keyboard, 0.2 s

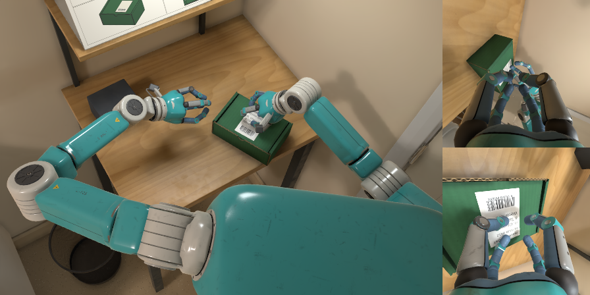R 155 1086 737, -45 84 30, -11 -39 91, 38, tips 0 -25 122, 26 0 123, 0 26 123, -24 0 123. L 16 1029 723, 83 37 40, -19 -50 85, 17, tips 0 15 123, 16 0 123, 0 -15 124, -15 0 123. Base. Camera 2031, 5 87 50, 100 -6 0

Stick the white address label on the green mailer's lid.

R> a1 r4 s2 z2
